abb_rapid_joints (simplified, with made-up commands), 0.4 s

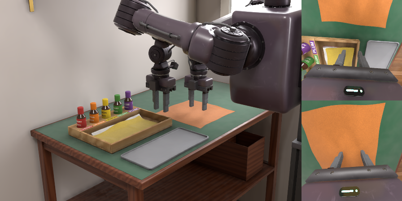R joints 103 42 -117 108 -69 3 -113, 449 -186 40, 0 1 -100, -100 5 0, 55. L joints 106 10 -114 89 -69 15 77, 480 9 81, 0 0 -100, -100 4 0, 38. Torso joints 683. Base. Camera -445 1079 598, 64 -70 -33, -74 -67 -3
T_ROB_R: MoveAbsJ [102.5,42.2,-117.4,108.0,-68.8,2.9,-113.2], v10, fine, tool0;
T_ROB_R: g_MoveTo 55.5;
T_ROB_L: MoveAbsJ [105.6,9.9,-113.6,89.4,-69.4,15.3,76.8], v10, fine, tool0;
T_ROB_L: g_MoveTo 37.9;
Set_torso [682.8];
Set_base [0.0,0.0,0.0];

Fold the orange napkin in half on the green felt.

T_ROB_R: MoveAbsJ [104.0,49.9,-119.7,106.3,-68.8,3.4,-123.1], v150, fine, tool0;
T_ROB_R: g_MoveTo 44.5;
T_ROB_L: MoveAbsJ [102.5,-1.5,-112.7,77.6,-70.1,16.7,77.3], v200, fine, tool0;
Set_base [0.0,-0.1,0.0];
